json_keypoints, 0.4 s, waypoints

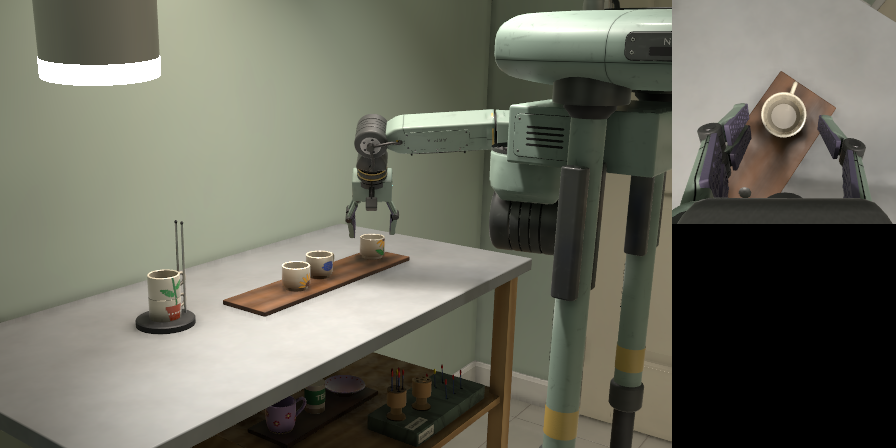R 728 -286 84, 26 -39 -88, -83 -56 0, 76. Base. Camera -264 1103 495, 60 -76 -23, -78 -62 0
{"arm": {"points": [697.0, -239.5, 189.9, 767.7, -259.2, 83.6, 688.8, -313.1, 84.1]}, "base": [0.0, 0.0, 0.000]}

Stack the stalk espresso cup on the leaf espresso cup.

{"arm": {"points": [704.6, -251.0, 156.0, 772.0, -273.6, 50.3, 701.1, -321.6, 50.0]}, "base": [0.0, -0.2, 0.000]}
